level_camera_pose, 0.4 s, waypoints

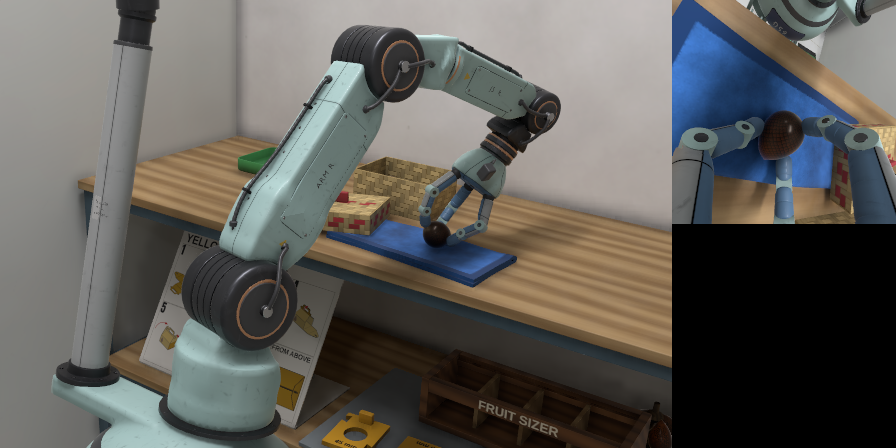R 192 495 1352, -57 80 -21, -67 -30 68, 43, tips 0 -31 146, 26 13 146, -24 14 145. Base. Camera 536, 1 34 94, 100 -4 0
R548624588443580479433470568043t500500500i500500500m500500500 B500500500

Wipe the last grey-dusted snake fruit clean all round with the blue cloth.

R551624585466588467424495565028t500512496i491491496m506492497
